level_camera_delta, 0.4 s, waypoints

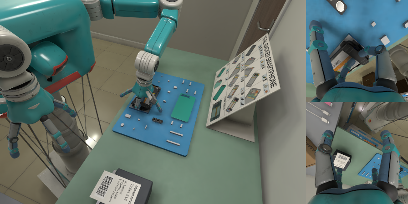R -230 368 256, 0 100 0, 59 0 81, 126, tips 0 -73 123, 72 0 123, 0 72 123, -72 0 123. L -19 558 546, -9 99 4, -34 1 -94, 16, tips 0 14 111, 90 0 114, 0 -15 111, -90 0 113. Camera 592, 4 70 71, 100 -6 0

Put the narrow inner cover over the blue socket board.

R499500500500501500500 L500504501500500500498t500498500i501500499m500501499r500500500
